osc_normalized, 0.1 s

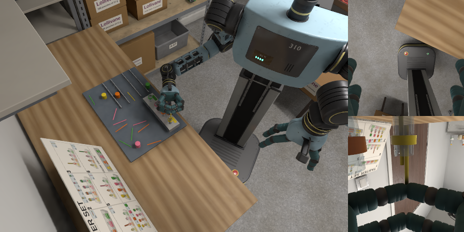R 349 -275 122, 85 53 0, -53 85 0, 0, tips 19 -5 108, 19 6 109, -19 5 108, -19 -5 108. L 434 127 370, 0 0 -100, 0 -100 0, 112, tips 19 66 131, 19 -66 131, -19 -66 131, -19 66 131. Base. Camera 830 -38 965, -48 -22 -85, -48 88 4

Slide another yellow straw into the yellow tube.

[-0.001, 0.000, -0.012, 0.000, 0.000, 0.000, 1.00, 0.000, 0.000, 0.000, 0.000, 0.000, 0.000, 0.000, 0.000, 0.000, 0.000, 0.000, 0.000, 0.000, 0.000, 0.000, 0.000, 0.000, 0.000, -1.00, 0.000, 0.000, 0.000, 0.000, 0.000, 0.000, 0.000, 0.000, 0.000, 0.000, 0.000, 0.000, 0.000, 0.000, 0.000]
